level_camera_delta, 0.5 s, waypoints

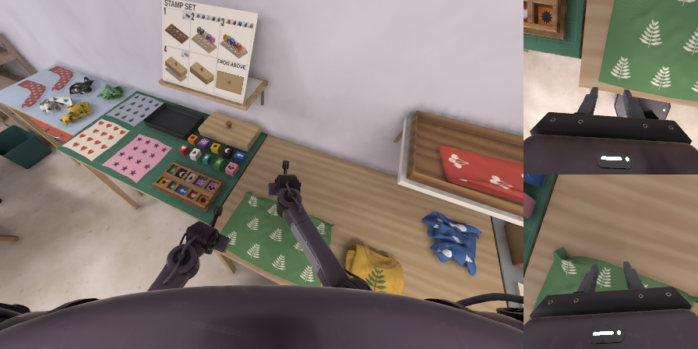R 79 748 425, 0 93 37, 100 0 1, 46. L -162 747 225, 0 97 24, 93 9 -36, 46. Base. Head 0 55. Camera 1644, 0 82 57, 100 0 0

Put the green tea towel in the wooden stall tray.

R499499499500500500500 L498500500500500499500 B500490523
